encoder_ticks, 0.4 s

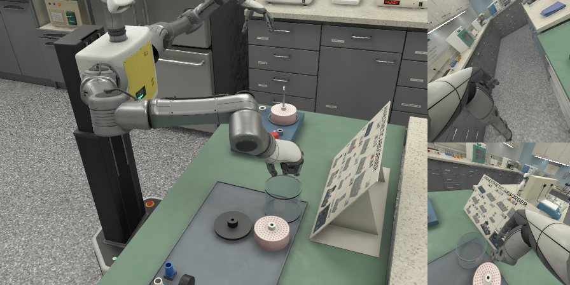R joints 90 75 -84 73 128 -56 -10, 737 -401 234, -12 28 -95, 90 43 1, 14, tips 15 29 134, 16 72 136, 7 46 80, -11 43 71. L joints -5 79 37 132 73 -100 50, 443 539 275, 0 -1 -100, -93 -36 1, 104, tips 9 10 133, 25 -112 135, 7 -113 135, -11 -113 131. Torso joints 697. Base. Camera 888 -1304 954, -29 77 -56, 95 31 -7
3070,2898,1092,2882,3506,1409,1934,14,15,29,134,16,72,136,7,46,80,-11,43,71,1996,2952,2474,3545,2875,911,2616,104,9,10,133,25,-112,135,7,-113,135,-11,-113,131,697,0,0,2048

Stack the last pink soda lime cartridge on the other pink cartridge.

2980,2911,1102,2852,3542,1433,1822,14,15,29,134,16,72,136,7,46,80,-11,44,71,1997,2954,2473,3544,2876,911,2616,104,9,10,133,25,-112,135,7,-113,135,-11,-113,131,696,0,0,2048
